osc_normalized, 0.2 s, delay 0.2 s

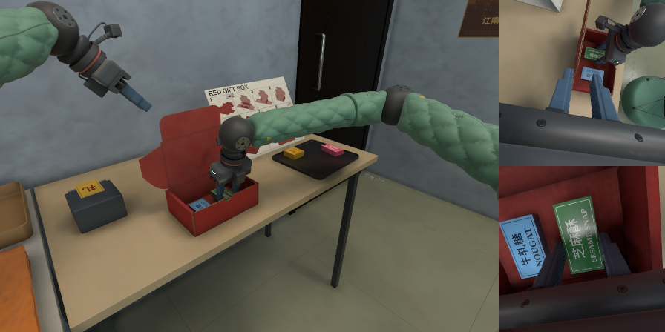R 770 -37 40, 26 1 -97, 2 -100 0, 44. L 848 131 322, 1 -65 -76, -100 -2 0, 23. Base. Camera 197 341 485, 69 -56 -46, -64 -77 -2

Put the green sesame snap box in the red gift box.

[0.003, -0.001, -0.008, 0.000, 0.000, 0.000, -0.09, 0.000, 0.000, 0.000, 0.000, 0.000, 0.000, 0.58, 0.000, 0.000, 0.000]
